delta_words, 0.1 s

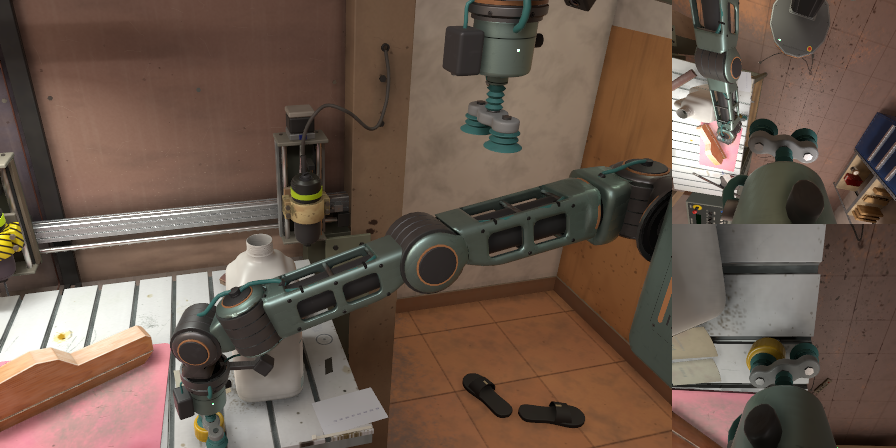R -188 691 623, -2 100 1, 47 2 -88, 0. L 141 171 494, 0 100 0, 24 0 -97, 40. Camera 712, 0 47 88, 100 0 0

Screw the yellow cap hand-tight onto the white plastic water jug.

R up 20 tipnear 2 tipright 1 L left 2 down 1 tipaway 0
